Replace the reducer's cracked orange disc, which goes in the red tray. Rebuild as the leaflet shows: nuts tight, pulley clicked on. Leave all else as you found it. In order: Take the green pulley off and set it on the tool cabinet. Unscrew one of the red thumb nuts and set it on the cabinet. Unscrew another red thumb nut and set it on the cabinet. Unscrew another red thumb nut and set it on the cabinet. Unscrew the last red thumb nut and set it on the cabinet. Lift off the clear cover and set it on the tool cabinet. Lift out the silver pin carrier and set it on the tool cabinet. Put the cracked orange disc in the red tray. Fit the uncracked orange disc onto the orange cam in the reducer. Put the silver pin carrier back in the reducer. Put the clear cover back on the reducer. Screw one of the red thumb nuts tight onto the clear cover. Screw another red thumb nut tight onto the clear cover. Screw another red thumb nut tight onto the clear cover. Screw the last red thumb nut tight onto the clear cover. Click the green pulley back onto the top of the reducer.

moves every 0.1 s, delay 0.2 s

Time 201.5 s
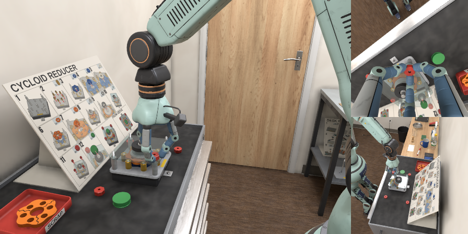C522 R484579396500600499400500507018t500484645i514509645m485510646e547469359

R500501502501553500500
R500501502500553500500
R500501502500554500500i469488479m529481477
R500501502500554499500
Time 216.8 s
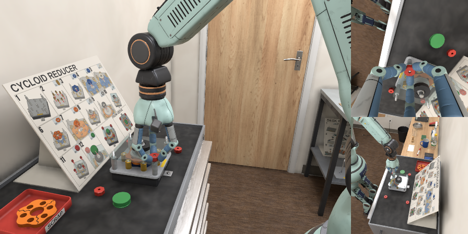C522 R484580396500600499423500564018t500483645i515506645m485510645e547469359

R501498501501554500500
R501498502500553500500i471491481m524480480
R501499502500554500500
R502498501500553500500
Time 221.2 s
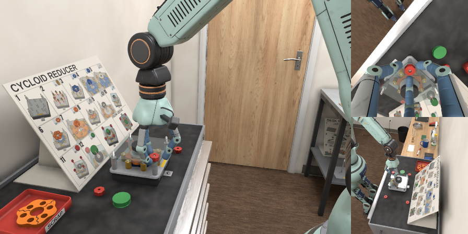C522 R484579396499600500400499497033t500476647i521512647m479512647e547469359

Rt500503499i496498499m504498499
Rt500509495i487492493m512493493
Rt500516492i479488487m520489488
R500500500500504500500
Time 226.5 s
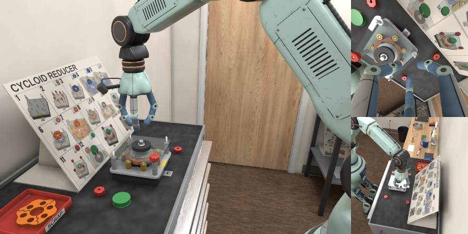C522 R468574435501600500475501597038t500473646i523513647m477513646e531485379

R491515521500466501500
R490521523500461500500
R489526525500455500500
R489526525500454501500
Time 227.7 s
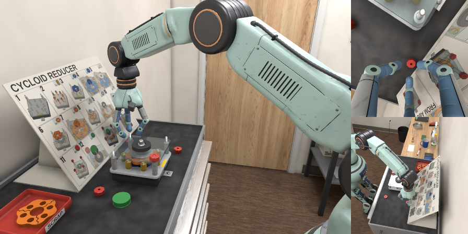C522 R461590452501600500403500524038t500473646i523513647m477513646e521505394

hold
R498510499
R496520499
R497520500
R499514500500500501500
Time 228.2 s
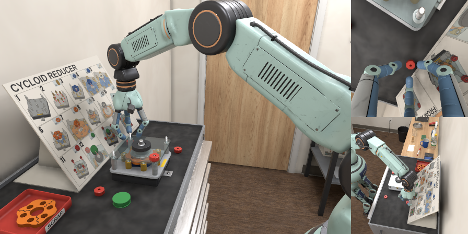C522 R459595452501600500403501524038t500473646i523513647m477513646e520507395

hold
R501502500
R500500500
hold
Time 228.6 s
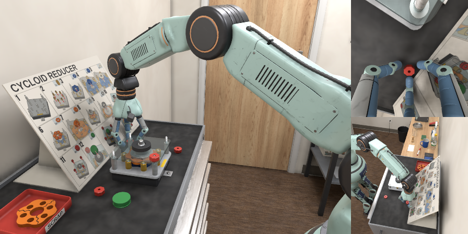C522 R459598452500600500403500524038t500473646i523513647m477513646e520508395

Rt500506500i496498500m505497500
Rt500510500m508495500
Rt500505500i496498500m504498500
Rt500505500i496498500m504498500
Ri496498500m503498500
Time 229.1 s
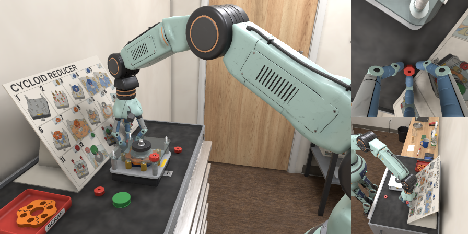C522 R459598452500600500403500524026t500480647i520512647m482510647e520508395

Ri496498500
Rt500508496i490494495m510494495
Rt500514493i483490490m518490489
R500499500t500514493i483490490m518489489
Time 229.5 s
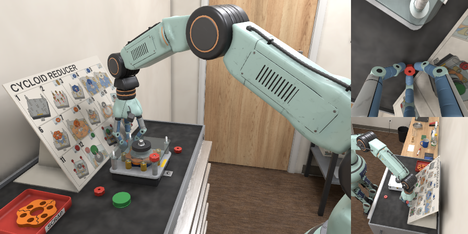C522 R459598452500600500403500524020t500483646i516509646m484509647e520508395

R500491500500499500500t500512494i485492491m517490490
R500482498500495500500t500513493i483491490m518489489
R502477494500483500500t500514493
R502476490500470500500i482491490m520488488
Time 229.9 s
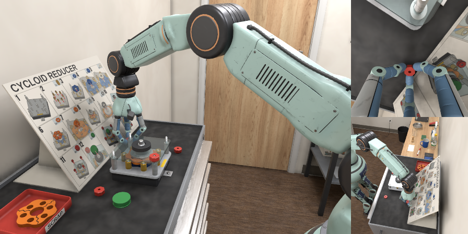C522 R459594452500600500402500521019t500483646i516508645m485509646e520507394

R503476487500460500500t500516492i480490488m522487486
R503478485499454499500t500519489i477488485m525485482
R503478484499452499500t500521488i475486483m527484480
R503479484500452500500t500522487i473486481m528483478
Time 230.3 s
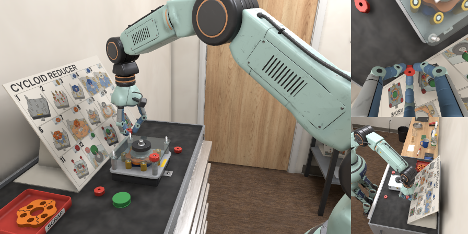C522 R461584447500600500406500467018t500484645i515508645m485509646e523499390

R504480484500452500500
R504482484499452500500
R503486484499453500500
R503488484500453500500
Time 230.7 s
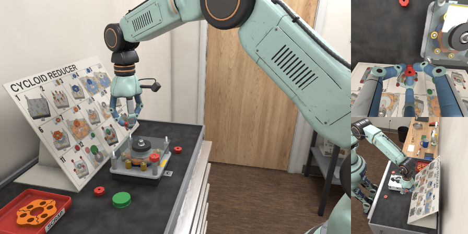C522 R462575439499600500460500409018t500484645i515508645m485509646e526492384

R503491484500452500500
R503494485499453500500
R503498487499458499500
R502502489500467500500
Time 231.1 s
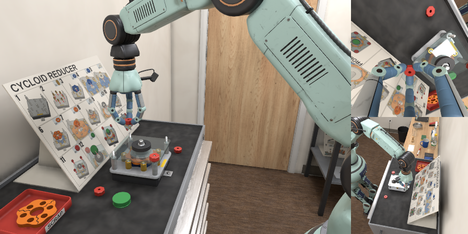C522 R463571432500600500528500404018t500484645i515508645m485509646e529487380

R501509493500479500500
R501514496500490500500
R500511499500496500500t500519489i476489484m526483481
Rt500514493i481492490m520486487
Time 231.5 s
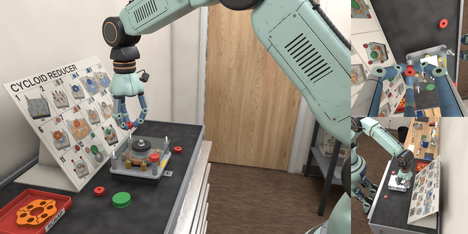C522 R464575429500600500553500415018t500484645i515508645m485509646e529486378

hold
hold
R501503500t500515492m521487486
R501507501
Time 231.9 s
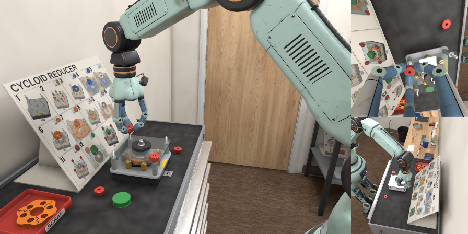C522 R464576429500600500554500416019t500484645i515509645m484508646e529486378

R500509501
R500508500
hold
R500501500
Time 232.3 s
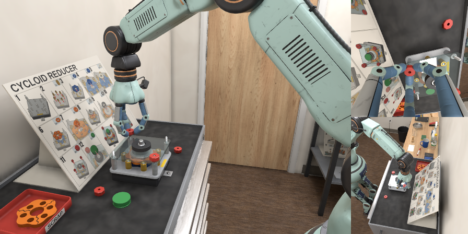C522 R464579429500600500554500416019t500484645i515509645m484509646e528487379

Rt500516492i480490489m523486485
hold
R500500500500503500500
R500500500500522500500i480490488
R500500500500542500500t500515492i482491489m521487486
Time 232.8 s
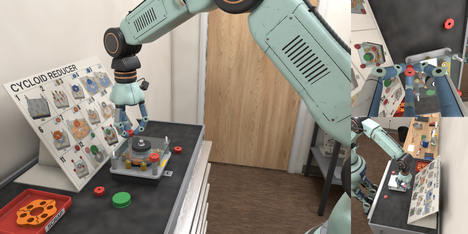C522 R464579429500600500552500415019t500484645i515509645m484509646e528487379

R500501500500552500500t500516492i480490488m523486485
R500501500500553499500t500518490i477489485m525485482
R500500500500553499500t500521488i474487483m528483479
R500500500501554500500i473487482m529482478
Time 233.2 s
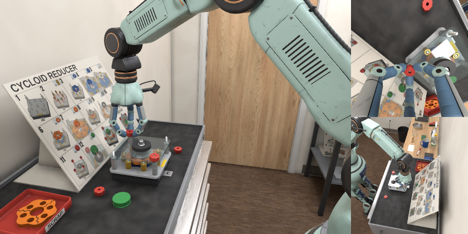C522 R464579429500600500485500401018t500484645i515509645m485509646e528487379

R500500500501554500500t500522487
R499500500500554500500
R499500501500554500500
R499500501500553500500
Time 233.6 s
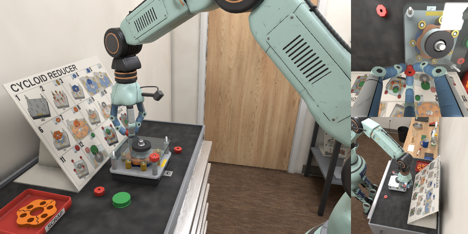C522 R464579429500600500413500452018t500484645i515508645m485509645e528486379

R499500501500554500500
R499500501500554500500
R499500501500554500500
R500501501500553500500
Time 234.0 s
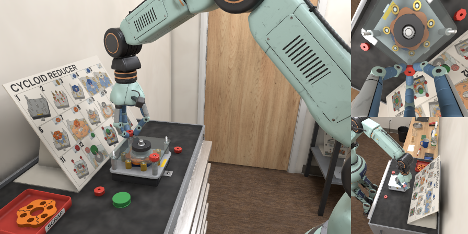C522 R464579429500600500405500530018t500484645i515508645m485509645e528486379

R500501501501554500500
R500500502501554500500
R500500502500554500500
R500501502500555500500i472489481m528481478
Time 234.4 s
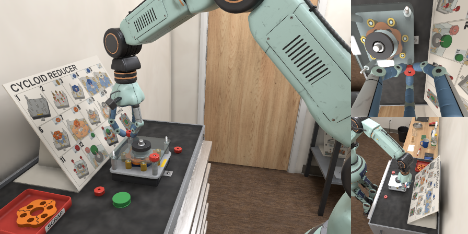C522 R464579429500600500456500590018t500484645i515508645m485509645e528486378

R500501502500553500500
R500500502500553500500
R501500502500554500500
R501501501501553500500
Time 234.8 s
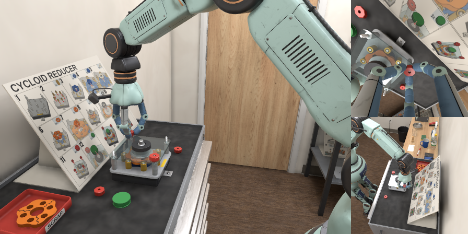C522 R464579429500600499534501594018t500484645i515508645m484508645e528487379

R501500501501553499500
R501500501500554499500i473488482m529483478
R501501501500555500500
R501500501501554500500
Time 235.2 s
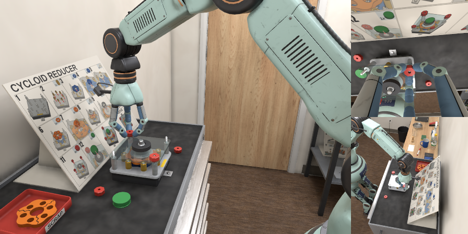C522 R464579429500600500587500549018t500484645i515508645m484508645e528487379

R501500501501555500500
R501501500501549500500
R501500500500531500500
R501500500500511499500
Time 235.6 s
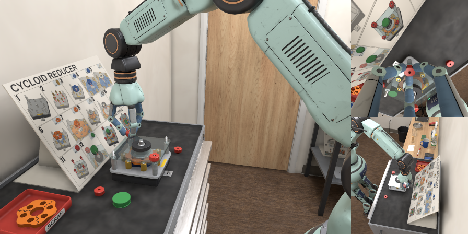C522 R464579429499600500596501473018t500484645i515508645m484509645e528486379

R501501500500502499500
hold
Rt499517491i479491488m523486485
R501500500500498500500t500506498i493497497m508495496
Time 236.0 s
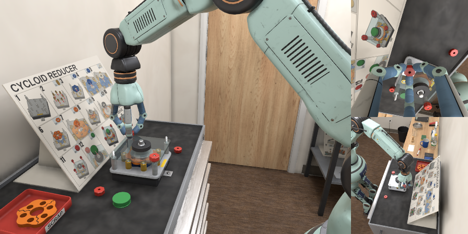C522 R464579429500600500593500463018t500484645i515508645m484508645e528487379

R501500500500496500500t500499500i501500500m499500500
R501501500500487500500t500497500i503501500m498502500
R500501500500476500500t500496500i504502500m497503500
R500501500500462500500
R500500500500450500500t500498499
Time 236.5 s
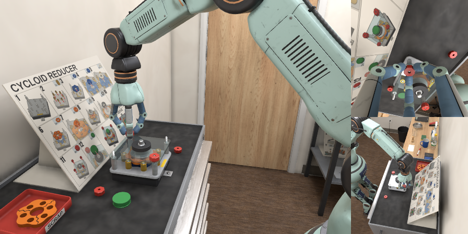C522 R464580430500600500598500482025t500480646i517510645m481510646e528487379

R500499500500446500500t500498500i501501500m499501500
R500499500499445500500t500498500i502501500m498501500
R500500500499445500500t500497501i502502501
R500500500500444500500
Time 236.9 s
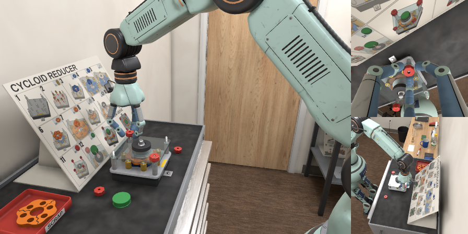C522 R464579429500600500583500556030t500477646i519511645m480512646e528487379

R500500500500445500500i502501501m499501501
R500499500499444500500
R500500500499443500500
R500500500499444501500
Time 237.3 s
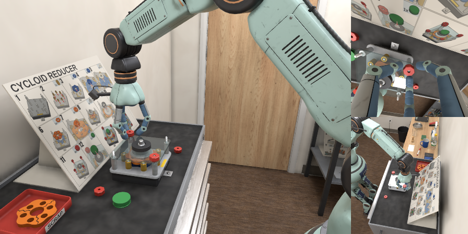C522 R464579429500600500513500599034t500475646i522512646m478513647e528487379

R500500500500444500500
R500500500500445500500
R500500500500444500500
R500500500499445500500
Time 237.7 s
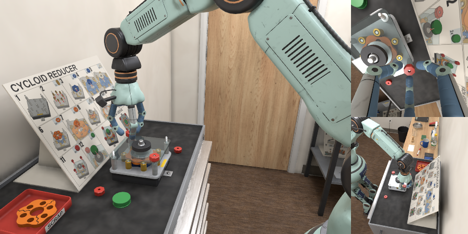C522 R464579429500600500435500576034t500475646i522512646m478513647e528486379

R500499500499445500500
R500500500500445500500
R500500500500444500500
R500500500500445500500
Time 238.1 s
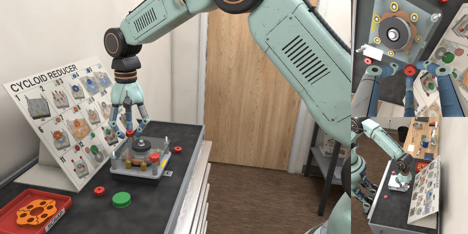C522 R464579429500600500400500503034t500475646i522512646m478513647e528486379

R500500500500445500500
R500499500500445500500
R500499500500445500500
R500500500499444500500
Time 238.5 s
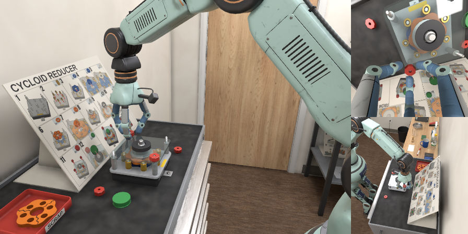C522 R464579429500600500423500436034t500475646i522512646m478513647e528486379

R500500500499444500500
R500500500500445500500
R500500500500444500500
R500500500500448500500
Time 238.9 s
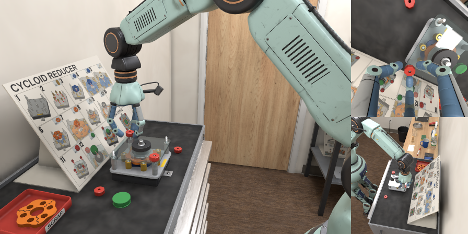C522 R464579429500600500495500400034t500475646i522512646m478513647e528487379

R500500500500468501500
R500499500500488501500
hold
R500500500
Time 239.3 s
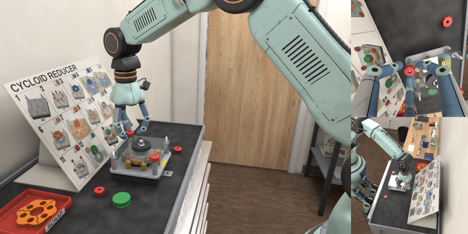C522 R464579429500600500553500415034t500475646i522512646m478513647e529486379

Rt500504500i496498500m505497499
hold
Rt500504500i496498500m505497500
Rt500504500i496498500m504498500
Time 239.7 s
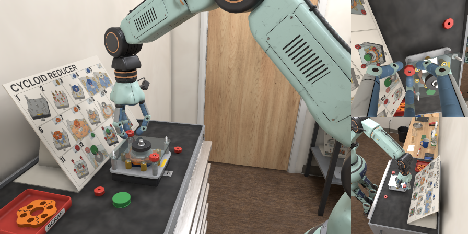C522 R464579429499600500553500415027t500478646i519511646m482511646e529486379

Rt500502499i497498499m502498499
Rt500509496i488493494m512493494
Rt500515492i480489487m520488487
Rt500513494i483491490m518490489
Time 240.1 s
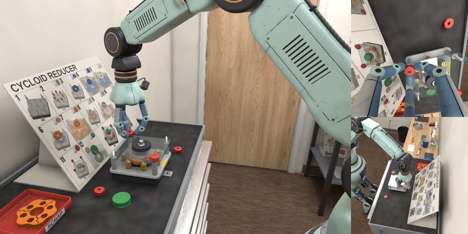C522 R464579429499600500553500415020t500482645i515509645m484509646e529486379

R500499500500504500500t500514493i482490489m520489488
R500499500500522499500m520489488
R500500500500542499500
R500500500501551499500t500515493i480491488m520487487
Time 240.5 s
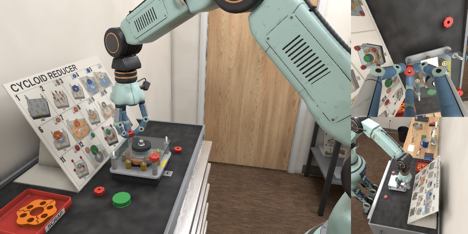C522 R464579429500600500540500408019t500483645i515507645m485510645e528487379

R500499500501553500500t500517491i476490485m523485484
R500500500500555500500t500519489i474488482m525483481
R500500500500555500500t500520488i472488481m526482480
R500499500501553500500
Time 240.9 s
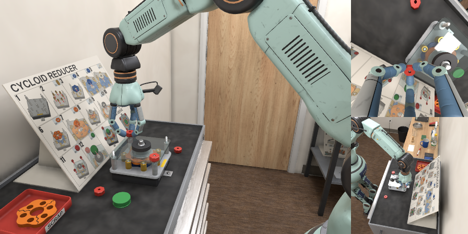C522 R464579429500600500454500411018t500483645i515507645m485510645e528487379

R499499500501554500500t500519489
R499499500500554500500
R499499500500554500500
R500499501501554500500
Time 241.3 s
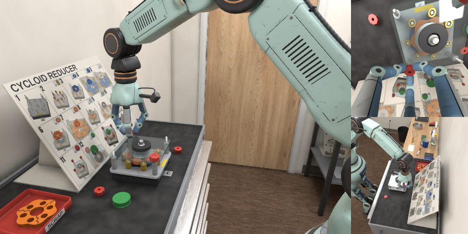C522 R464579429500600500408500461018t500483644i515507645m485510645e528487379

R500499501501554500500
R500499501500554500500i472489481
R500500501500554500500
R500500501501553500500
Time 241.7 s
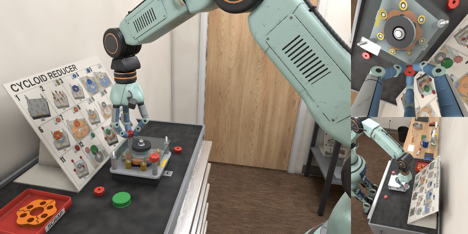C522 R464579429500600500409500541018t500483644i515507645m485510645e528487379

R500499501501554500500i471490482m525481481
R500499501500554500500
R500500501500554500500
R501500501501554500500
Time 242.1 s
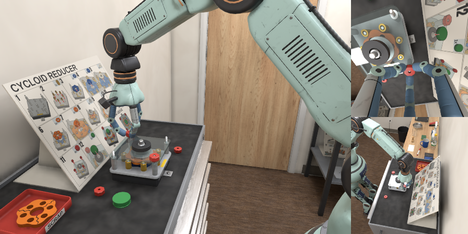C522 R464579429500600500476500597018t500483645i515507644m485509645e528487379

R501499501501553499500
R501499501500554500500
R501500500500554500500
R502500500501555500500
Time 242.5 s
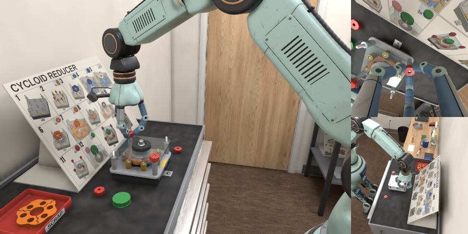C522 R464579429500600500553500585018t500483645i514507645m484509645e528487379

R501500500501554499500
R501500500500554500500
R501500500500553500500
R501500499501554499500
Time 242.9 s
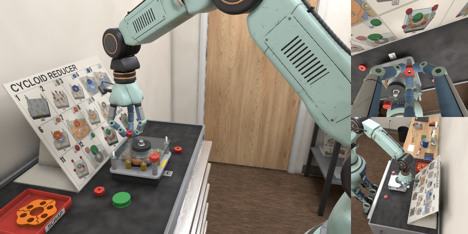C522 R464579429500600500598500521018t500483645i514507645m484509645e528487379

R501500499501551499500t500520489i472491482m527482480
R501500499500531500500
R500500499500511500500
hold
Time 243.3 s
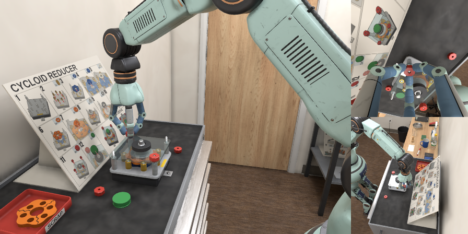C522 R464579429500600500593500463018t500483645i514508645m484509645e528487379

hold
R500500499500498500500t500515492i479491487m521486486
R500500499500496500500t500505498i492497497m508495497
R500500499500487500500t500499500i501500500m499500500
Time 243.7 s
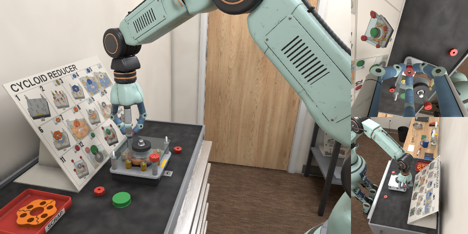C522 R464579429500600500593500463018t500483645i514508645m484509645e528487379

R500500499500476500500t500497500i503502500m498502500
R500500499499462500500t500497500m497502500
R500500499499450500500
R500500500500446500500i501500500m499501500
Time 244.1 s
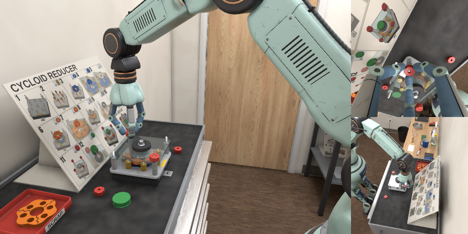C522 R464579429500600500600500507025t500479645i517510645m481510646e528487379

R500500500500444500500t500500499
R500500500499444500500
R500500500499445500500t500499500i502501500m499501500
R500500501499444500500t500498502i503502501
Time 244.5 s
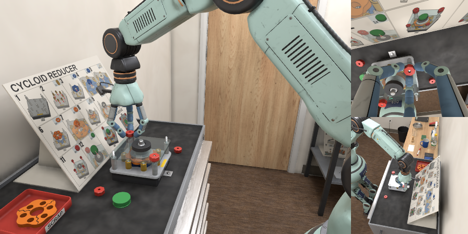C522 R464579429501600500570499572026t500479644i518510645m481511646e528487379

R500500500499444500500
R500500500499444500500t500498501m498501501
R500500500499444500500i502501501
R500500500499445500500t500498500
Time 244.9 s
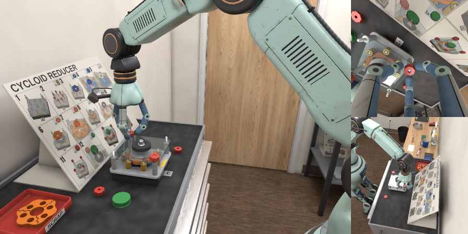C522 R464579429501600500483500599031t500477646i520512646m479512646e528487379

R500500500499444500500m499501500
R500500500499445500500
R500500500499444500500
R500500500499445500500
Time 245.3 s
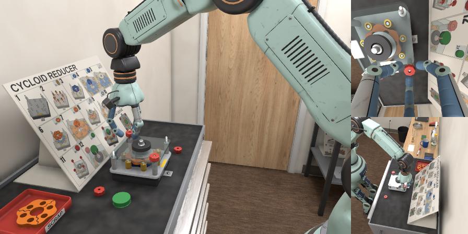C522 R464579429501600500416501554034t500475646i521512647m478513647e528487379

R500500500499444501500
R500500500499444501500
R500500500500445500500
R500500500500444500500
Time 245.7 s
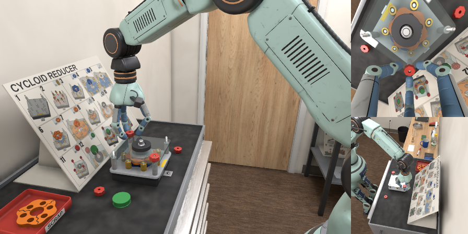C522 R464579429500600499401500484034t500475646i522512647m478513646e528487379

R500500500500444500500
R500500500499444500500
R500500500499445500500
R500500500500445500500
